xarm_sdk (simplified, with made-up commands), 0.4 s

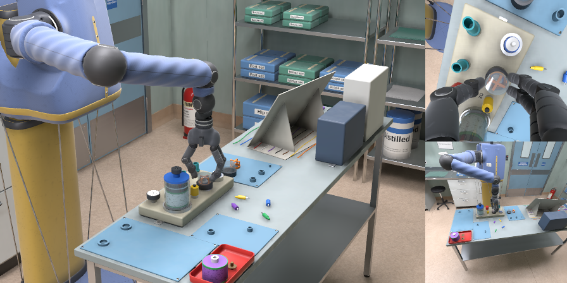R 673 -53 56, 0 0 -100, 95 32 0, 44, tips 0 -34 177, 15 32 178, -15 33 178. Base. Camera 1766 -1875 1052, -46 80 -38, 87 50 0
arm.set_servo_cartesian([673.4, -53.4, 55.9, -179.8, 0.0, 108.4])
arm.set_gripper_position(245)
arm.move_thumb(0.0, -34.0, 176.6)
arm.move_index(15.2, 32.2, 177.8)
arm.move_middle(-15.2, 32.7, 177.9)
base.move(0.0, 0.0, 0.0)

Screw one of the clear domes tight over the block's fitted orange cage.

arm.set_servo_cartesian([674.3, -54.8, 56.2, -179.9, -0.1, 153.1])
arm.set_gripper_position(273)
arm.move_thumb(0.0, -36.7, 176.6)
arm.move_index(15.2, 34.3, 177.9)
arm.move_middle(-15.2, 35.7, 177.9)
base.move(0.0, 0.1, 0.0)
